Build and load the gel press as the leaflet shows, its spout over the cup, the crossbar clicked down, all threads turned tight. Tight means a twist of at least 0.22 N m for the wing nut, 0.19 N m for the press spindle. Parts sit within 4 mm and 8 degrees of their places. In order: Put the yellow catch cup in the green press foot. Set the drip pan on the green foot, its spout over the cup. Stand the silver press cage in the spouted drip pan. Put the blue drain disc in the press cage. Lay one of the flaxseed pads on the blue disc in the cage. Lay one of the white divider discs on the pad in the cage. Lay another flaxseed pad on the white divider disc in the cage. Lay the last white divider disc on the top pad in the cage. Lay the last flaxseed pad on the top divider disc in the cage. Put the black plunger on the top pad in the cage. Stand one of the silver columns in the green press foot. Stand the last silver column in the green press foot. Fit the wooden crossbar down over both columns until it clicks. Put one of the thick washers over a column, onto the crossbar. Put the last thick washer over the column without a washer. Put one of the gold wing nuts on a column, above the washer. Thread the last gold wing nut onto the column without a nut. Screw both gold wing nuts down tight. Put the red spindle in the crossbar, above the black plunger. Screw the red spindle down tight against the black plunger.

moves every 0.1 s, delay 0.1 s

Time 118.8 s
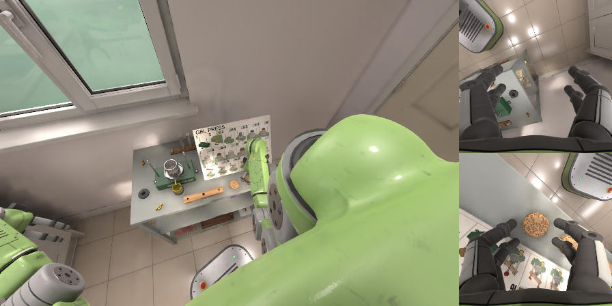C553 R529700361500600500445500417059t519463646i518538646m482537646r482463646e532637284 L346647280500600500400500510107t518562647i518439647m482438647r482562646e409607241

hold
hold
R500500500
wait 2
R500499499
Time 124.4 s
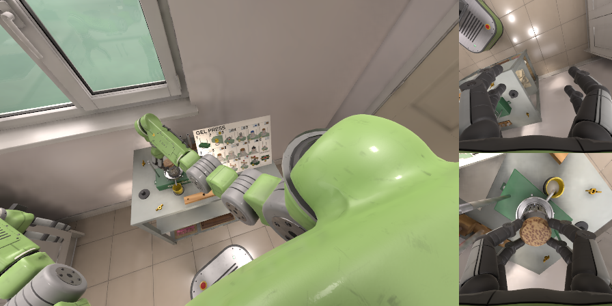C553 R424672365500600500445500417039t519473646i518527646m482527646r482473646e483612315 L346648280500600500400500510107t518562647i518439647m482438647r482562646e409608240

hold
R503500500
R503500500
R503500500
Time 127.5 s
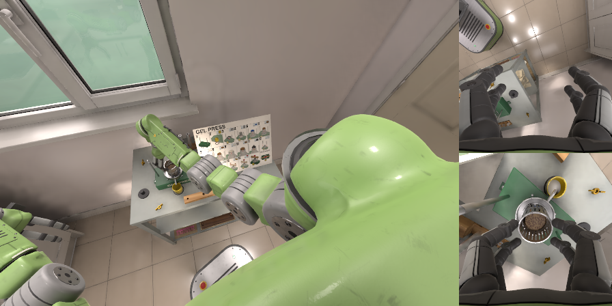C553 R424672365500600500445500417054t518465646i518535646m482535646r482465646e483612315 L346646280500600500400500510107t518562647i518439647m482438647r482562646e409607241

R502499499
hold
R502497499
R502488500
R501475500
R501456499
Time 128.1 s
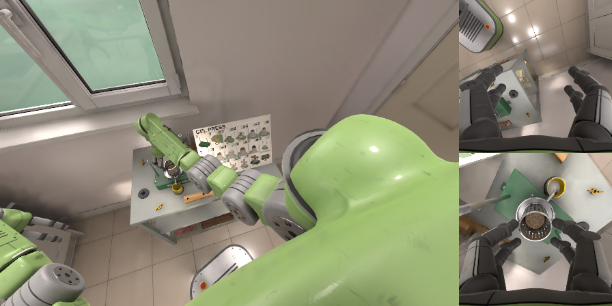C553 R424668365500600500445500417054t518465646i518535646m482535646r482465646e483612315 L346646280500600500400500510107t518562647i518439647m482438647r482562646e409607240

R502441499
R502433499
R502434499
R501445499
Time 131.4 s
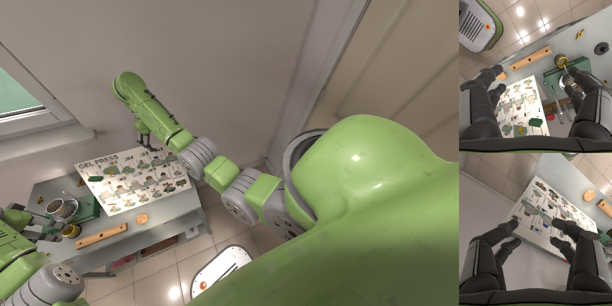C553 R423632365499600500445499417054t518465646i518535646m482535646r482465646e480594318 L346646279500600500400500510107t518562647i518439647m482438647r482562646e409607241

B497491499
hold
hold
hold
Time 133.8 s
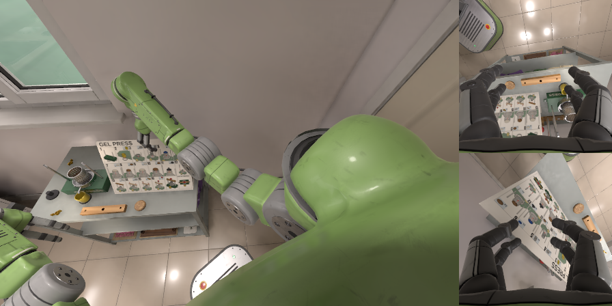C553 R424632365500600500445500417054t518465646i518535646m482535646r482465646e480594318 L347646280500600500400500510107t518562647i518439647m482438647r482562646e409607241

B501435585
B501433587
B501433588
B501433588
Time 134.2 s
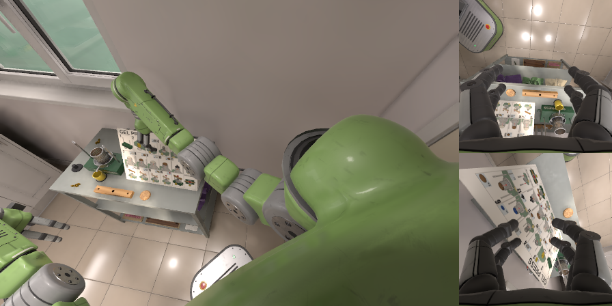C553 R424632365500600500445500417054t518465646i518535646m482535646r482465646e480594319 L346646280500600500400500510107t518562647i518439647m482438647r482562646e411607240

B501433588
B501433587
B501435585
B501437582
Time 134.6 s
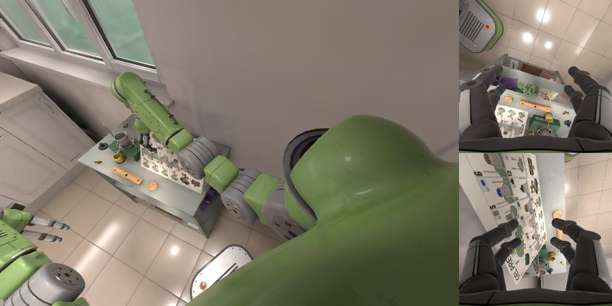C553 R424632365500600500445500417054t518465646i518535646m482535646r482465646e480594318 L346646280500600500400500510107t518562647i518439647m482438647r482562646e409607241

B501440579
B500443575
B500447570
B500451564
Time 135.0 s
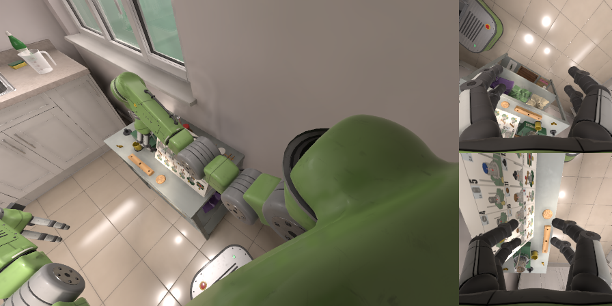C553 R424632365500600500445500417054t518465646i518535646m482535646r482465646e479594317 L346646280500600500400500510107t518562647i518439647m482438647r482562646e409607240

B500456558
B499461552
B499466544
B499471537
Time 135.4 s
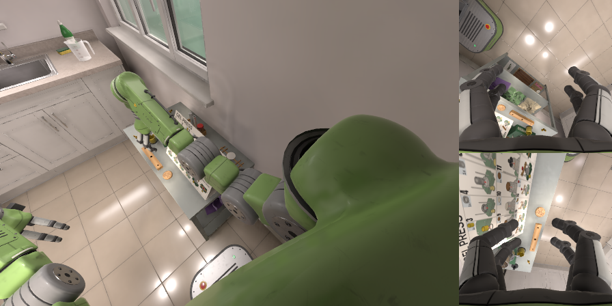C553 R424632365500600500445500417054t518465646i518535646m482535646r482465646e480594317 L346646280500600500400500510107t518562647i518439647m482438647r482562646e409607240

B499477529
B499484522
B500490513
hold
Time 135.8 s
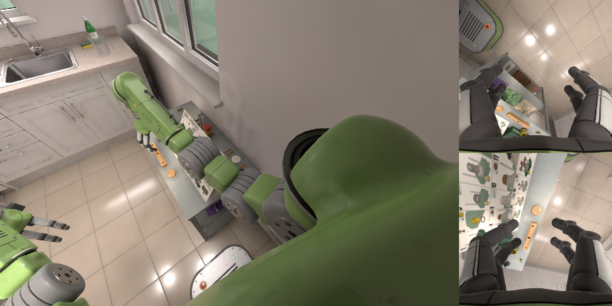C553 R424632365500600500445500417054t518465646i518535646m482535646r482465646e479594317 L346646279500600500400500510107t518562647i518439647m482438647r482562646e409607240

hold
hold
hold
hold
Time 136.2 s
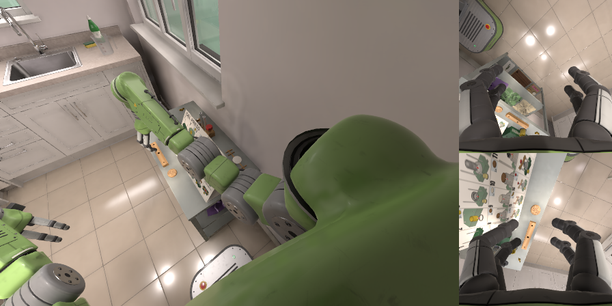C553 R424632365500600500445500417054t518465646i518535646m482535646r482465646e480594318 L346646280500600500400500510107t518562647i518439647m482438647r482562646e410607241

hold
hold
hold
hold
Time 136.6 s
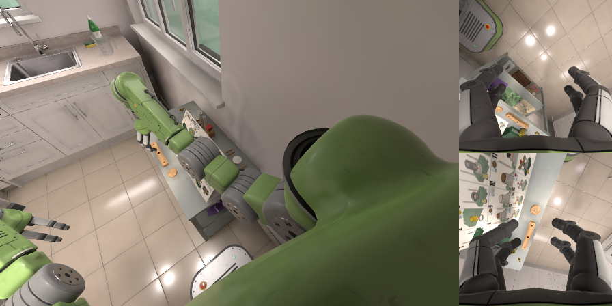C553 R424632365500600500445500417054t518465646i518535646m482535646r482465646e480594317 L346646280500600500400500510107t518562647i518439647m482438647r482562646e409607241

R503499500t500499500i500501500m500501500r500499500
R513500502t500497500i500503500m500503500r500497500
R525501506500499500500
R541502511500498500500r500497500
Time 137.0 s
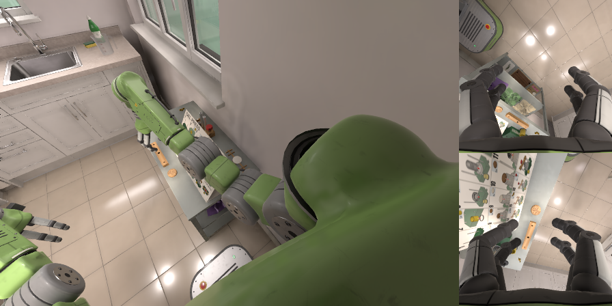C553 R428633366500600500445500416058t518463646i518537646m482537646r482464646e484595317 L347646280500600500400500510107t518562647i518439647m482438647r482562646e410607241

R551502515500497500500
R557503516i500501500
R558503517500497500500
R557503517500497499500
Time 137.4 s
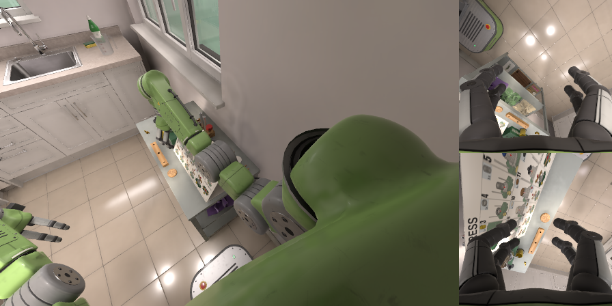C553 R446634372499600500448500415059t518462646i518537646m482537646r482462646e496598317 L346646280500600500400500510107t518562647i518439647m482438647r482562646e409607240

R557503517500497499500
R557503516499497499500
R557503516
R556503516500498499500
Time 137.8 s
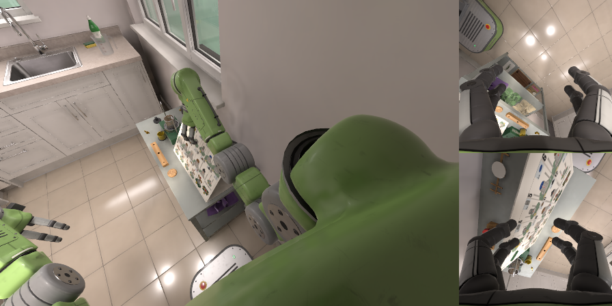C553 R469635379499600500452499412059t518462646i518538646m482537646r482462646e508599317 L346646280500600500400500510107t518562647i518439647m482438647r482562646e409607241

R556503516501497499500
R556506516500497499500
R554511516500497499500
R549521514
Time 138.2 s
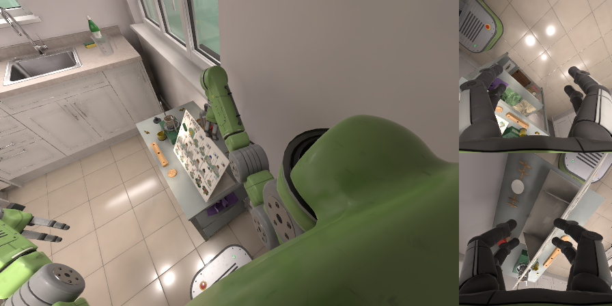C553 R495638387500600500456500410059t518462646i518538646m482537646r482462646e518601318 L346646280500600500400500510107t518562647i518439647m482438647r482562646e409607241

R543532512500498500500
R534543509
R525549507501499500500
R515554504501499499500
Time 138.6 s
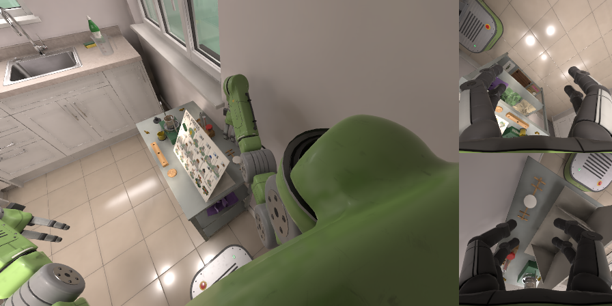C553 R508652391499600499457499410059t518462646i518538646m482537646r482462646e524611318 L346646280500600500400500510107t518562647i518439647m482438647r482562646e409607241

R508556501
R503557500
R502557500
R503557500
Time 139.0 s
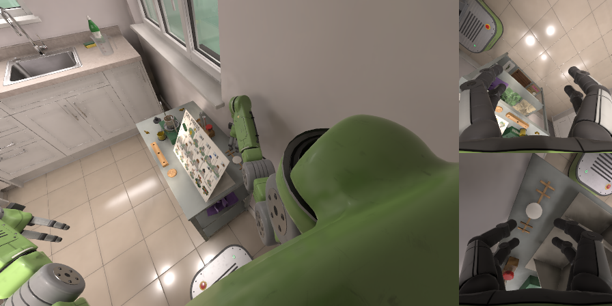C553 R512678392500600499458499409060t518462646i518538646m482537646r482462646e525622317 L346646280500600500400500510107t518562647i518439647m482438647r482562646e409607241

R502555499
R501547499
R500535499
R500519499
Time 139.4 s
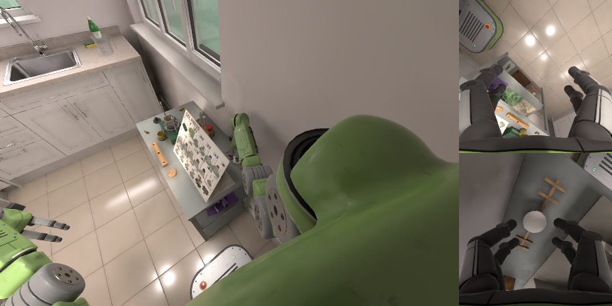C553 R512696392500600499458499409060t518462646i518538646m482537646r482462646e525627317 L346646280500600500400500510107t518562647i518439647m482438647r482562646e409607240

hold
hold
hold
R500499499
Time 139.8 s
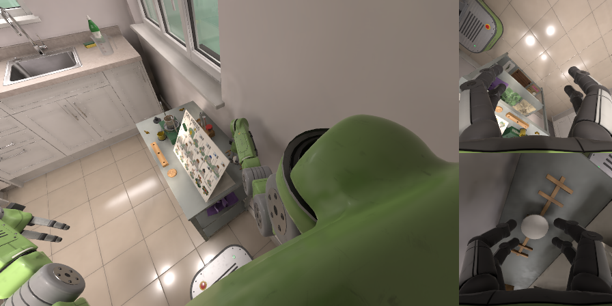C553 R512700392500600500458500409060t518462646i518538646m482537646r482462646e525627317 L346646280500600500400500510107t518562647i518439647m482438647r482562646e409607241

hold
R499500499
hold
R499499499
hold
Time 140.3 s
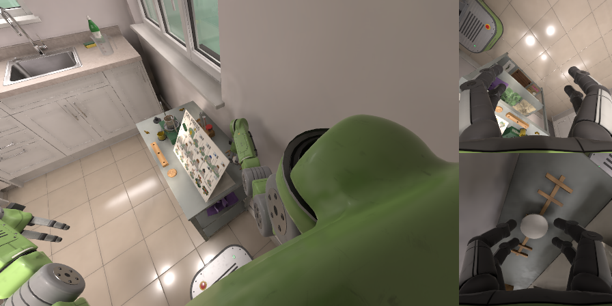C553 R512700392500600500458500409060t518462646i518538646m482537646r482462646e525627317 L346646280500600500400500510107t518562647i518439647m482438647r482562646e409607241

hold
hold
R501503501
R501507502
R500511502
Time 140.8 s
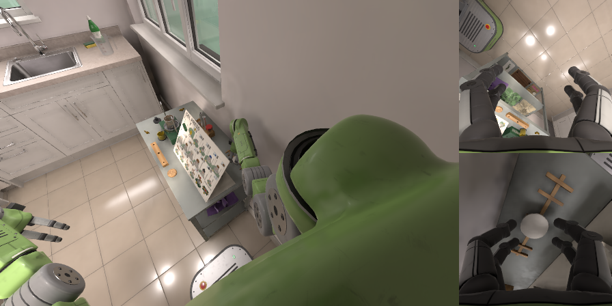C553 R512701393500600500458500409060t518462646i518538646m482537646r482462646e525627318 L346646280500600500400500510107t518562647i518439647m482438647r482562646e409607241

R500513500
R500512499
R501508499
hold
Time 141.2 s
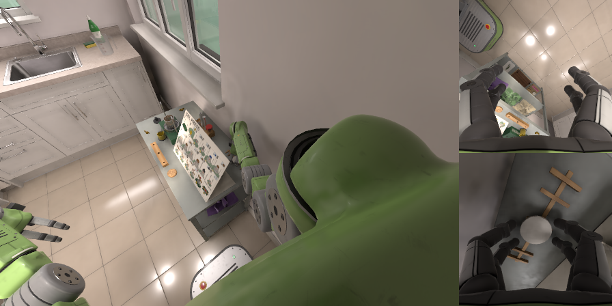C553 R512706393500600500458500409060t518462646i518538646m482537646r482462646e525628318 L346646280500600500400500510107t518562647i518439647m482438647r482562646e409607240

hold
R500499499
hold
Rt500503500i500497500m500497500r500503500
R501500499t500508500i500492500m500492500r500508500
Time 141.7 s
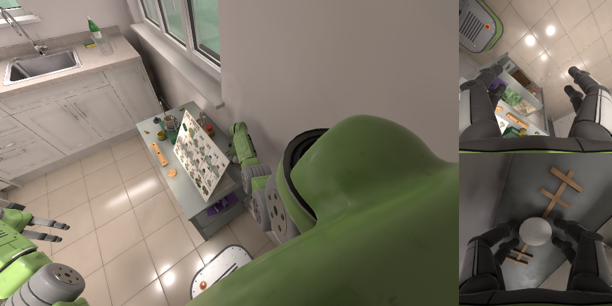C553 R512706393500600500458500409059t518463646i518537646m482537646r482462646e525628318 L346646280500600500400500510107t518562647i518439647m482438647r482562646e409607241

Rt500512500i500488500m500488500r500512500
R501501499t500511500i500488500m500489500r500512500
Rt500503499i500496499m500496499r500505499
R500501499t500505498i500492498m500491498r500507498
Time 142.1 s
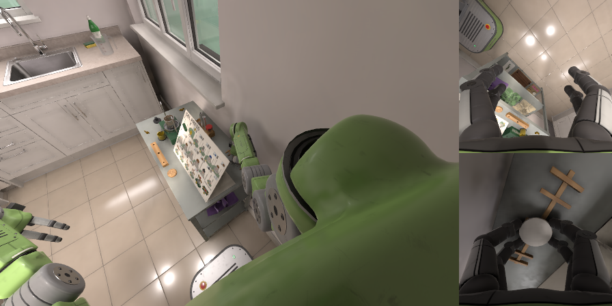C553 R512707393500600500458500409042t518471647i518530647m482530647r482471647e525628319 L346646280500600500400500510107t518562647i518439647m482438647r482562646e409607241

Rt500508497i500487496m500486496r500511496
Ri500488497m500487497r500511497
hold
R501499499
R501496499
R501491499
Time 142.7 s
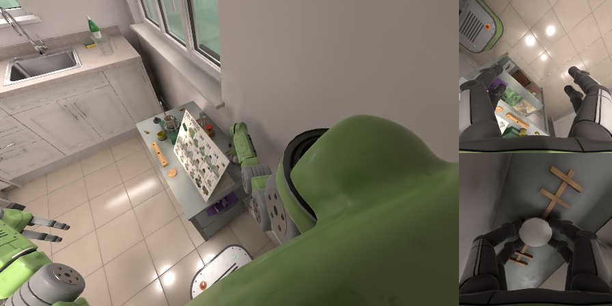C553 R512707393500600500458500409041t519472646i518529646m482528646r482472646e525628318 L346646280500600500400500510107t518562647i518439647m482438647r482562646e409607241

R501481497
R502473491
R506469478
R510470464
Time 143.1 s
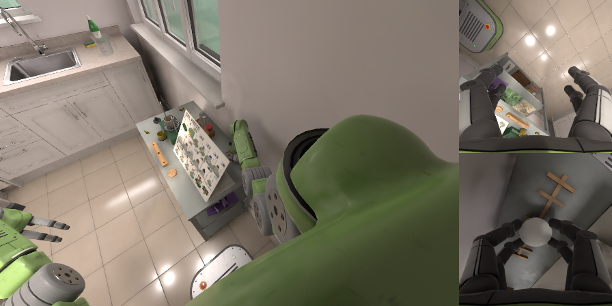C553 R512699391500600500458500409041t519472646i518529646m482528646r482472646e526629312 L346646280500600500400500510107t518562647i518439647m482438647r482562646e409607240

R513475454
R514480451
R512487456
R509491466
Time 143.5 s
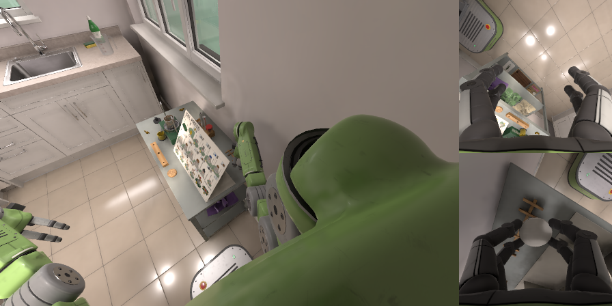C553 R517689373500600501458501409041t519472646i518529646m482528646r482472646e529632295 L346646280500600500400500510107t518562647i518439647m482438647r482562646e409607241

R506495481
hold
hold
hold
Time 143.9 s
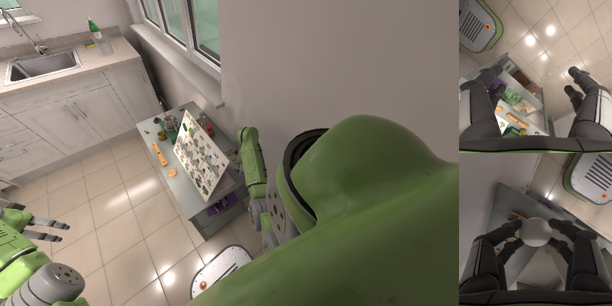C553 R519687367500600500458500409041t519472646i518529646m482528646r482472646e530632290 L346646280500600500400500510107t518562647i518439647m482438647r482562646e408607241

hold
hold
hold
R501500499
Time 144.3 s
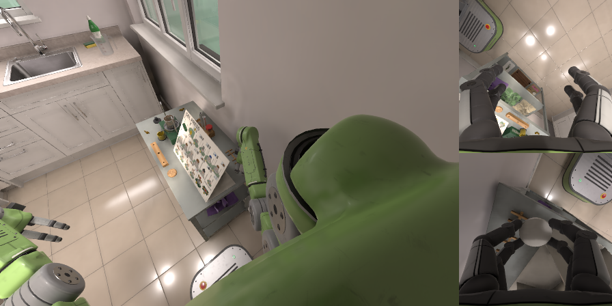C553 R519687367500600500458500409041t519472646i518529646m482528646r482472646e530632290 L346646280500600500400500510107t518562647i518439647m482438647r482562646e409607241

R501500499
hold
hold
B500501498
B501505494
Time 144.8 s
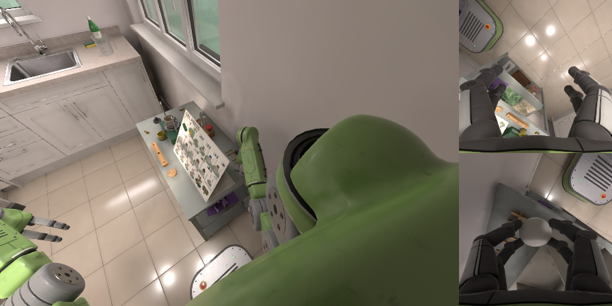C553 R519687366500600500458500409041t519472646i518529646m482528646r482472646e530632290 L346646280500600500400500510107t518562647i518439647m482438647r482562646e408607241

B502510487
B504516479
B505522472
B506528465
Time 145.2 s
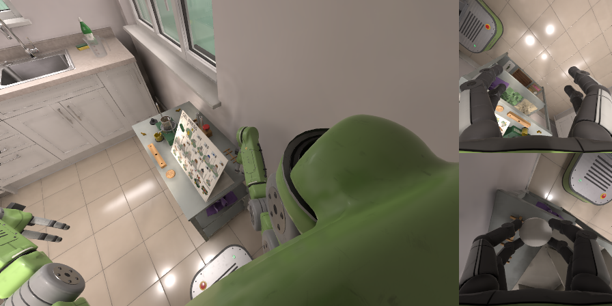C553 R519688366500600500458500409041t519472646i518529646m482528646r482472646e529632290 L346646280500600500400500510107t518562647i518439647m482438647r482562646e407607240

B507533458
B509538452
B511542446
B512546440
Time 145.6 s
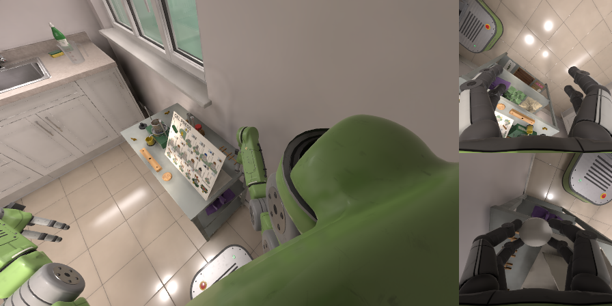C553 R519687367500600500458500409041t519472646i518529646m482528646r482472646e529632291 L346646280500600500400500510107t518562647i518439647m482438647r482562646e408607241

B513550434
B514554430
B515557425
B517560421
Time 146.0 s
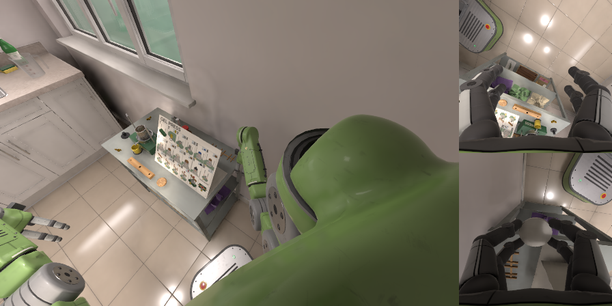C553 R519688367500600500458500409041t519472646i518529646m482528646r482472646e529632291 L346646280500600500400500510107t518562647i518439647m482438647r482562646e408607241

B517563418
B518565416
B518566413
B519567412
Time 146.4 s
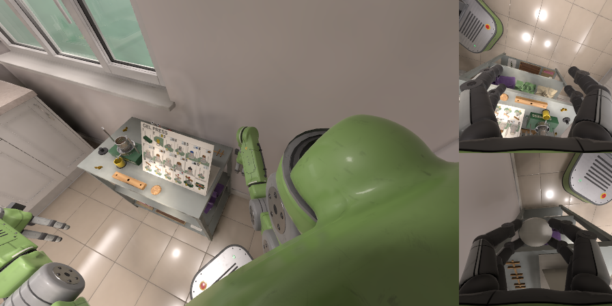C553 R519687367500600500458500409041t519472646i518529646m482528646r482472646e529632291 L346646280500600500400500510107t518562647i518439647m482438647r482562646e408607242

B519568411
B520569411
B520568411
B519568411
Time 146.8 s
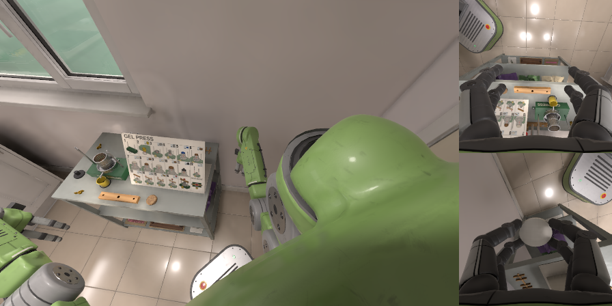C553 R519687367500600500458500409041t519472646i518529646m482528646r482472646e529632291 L346646280500600500400500510107t518562647i518439647m482438647r482562646e408607242

B518566413
B518565415
B518563418
B517561421
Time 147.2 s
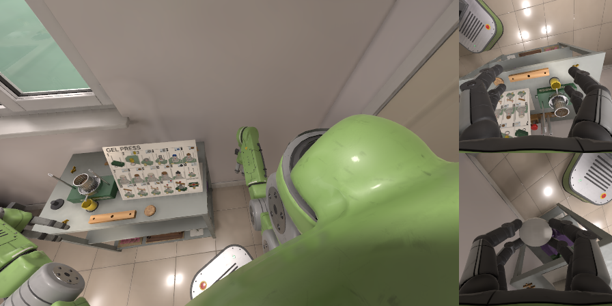C553 R519687367500600500458500409041t519472646i518529646m482528646r482472646e530632291 L346646280500600500400500510107t518562647i518439647m482438647r482562646e408607242

B515557425
B514554429
B513551434
B512547439
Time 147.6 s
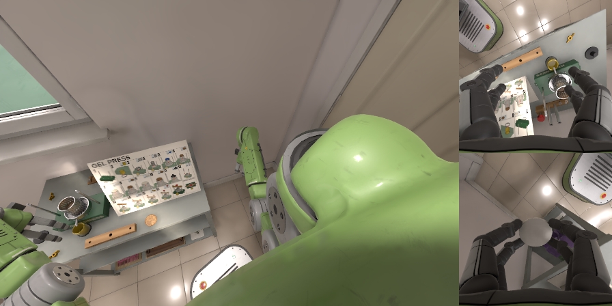C553 R519687367500600500458500409041t519472646i518529646m482528646r482472646e530632291 L346646280500600500400500510107t518562647i518439647m482438647r482562646e409607241

B511542445
B510538451
B508533457
B506528464
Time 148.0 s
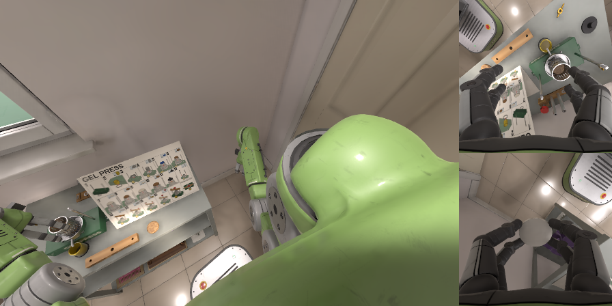C553 R520687367500600500458500409041t519472646i518529646m482528646r482472646e531632292 L346646280500600500400500510107t518562647i518439647m482438647r482562646e410607241

B505522471
B504517478
B502511485
B501506493
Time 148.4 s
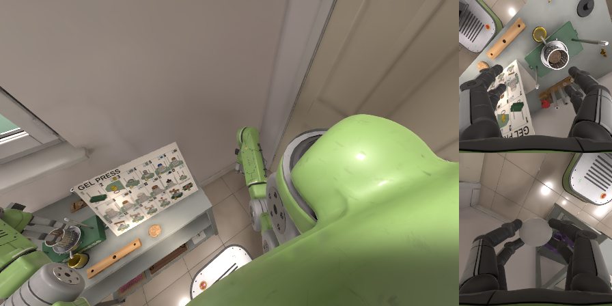C553 R520687367500600500458500409041t519472646i518529646m482528646r482472646e531632291 L346646280500600500400500510107t518562647i518439647m482438647r482562646e409607241

hold
hold
Ri501489497m501488497r501510498
Ri501489497m501488497r501510498
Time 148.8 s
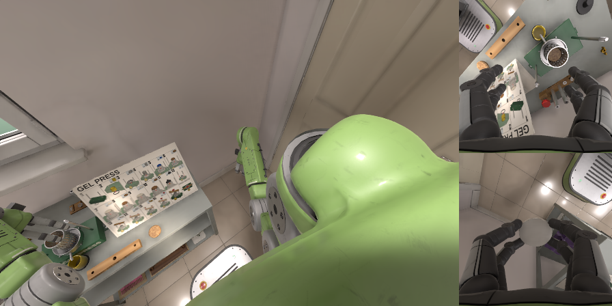C553 R519687366500600500458500409041t519472646i518529646m482528646r482472646e530632290 L346646280500600500400500510107t518562647i518439647m482438647r482562646e408607241

Ri501489497m501488497r501510498
Ri501489498m501488498r501510498
Ri501489498m501488498r501510498
Ri501489497m501488497r501511497
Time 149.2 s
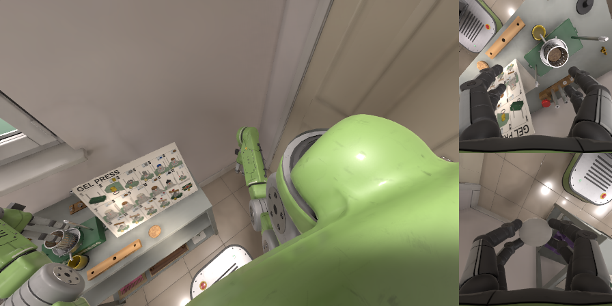C553 R519687367500600500458500409041t519472646i518528646m482528646r482472646e530632290 L346646280500600500400500510107t518562647i518439647m482438647r482562646e409607241

Ri501489498m501488497r501511498
Ri501489498m501488497r501511498
Ri501489498m501489497r501511498
Ri501489498m501489497r501511498 B500504500
Ri501489497m501489497r501511497 B501510500
Ri501489497m501488497r501511497 B501517499
